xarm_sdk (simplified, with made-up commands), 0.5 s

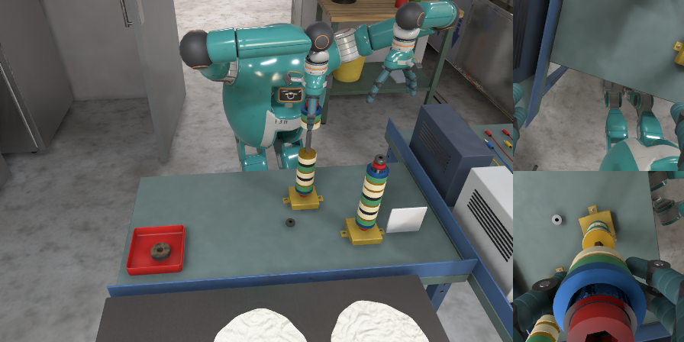R 414 -73 318, -1 0 -100, -89 47 0, 47, tips 0 -32 145, 12 31 147, -12 32 147. L 380 216 323, 1 0 -100, 2 -100 0, 126, tips 0 75 145, 12 -74 146, -12 -74 146. Base. Camera 1254 -534 913, -73 26 -64, 34 94 -1
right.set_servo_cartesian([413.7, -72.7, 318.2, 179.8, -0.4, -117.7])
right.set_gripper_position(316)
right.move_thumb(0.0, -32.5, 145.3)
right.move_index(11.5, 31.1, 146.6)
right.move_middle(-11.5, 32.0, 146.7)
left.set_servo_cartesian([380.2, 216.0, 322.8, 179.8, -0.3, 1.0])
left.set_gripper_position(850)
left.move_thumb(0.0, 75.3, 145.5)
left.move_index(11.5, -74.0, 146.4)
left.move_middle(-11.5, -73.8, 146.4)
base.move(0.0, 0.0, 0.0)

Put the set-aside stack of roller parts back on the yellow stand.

right.set_servo_cartesian([413.7, -72.7, 301.4, 179.8, -0.3, -117.7])
right.set_gripper_position(219)
right.move_thumb(0.0, -15.1, 140.6)
right.move_index(11.5, 16.6, 143.6)
right.move_middle(-11.5, 16.5, 142.9)
left.set_servo_cartesian([380.3, 215.8, 322.6, 179.8, -0.3, 1.0])
left.move_thumb(0.0, 75.2, 145.3)
left.move_index(11.5, -74.0, 146.7)
left.move_middle(-11.5, -73.8, 146.7)
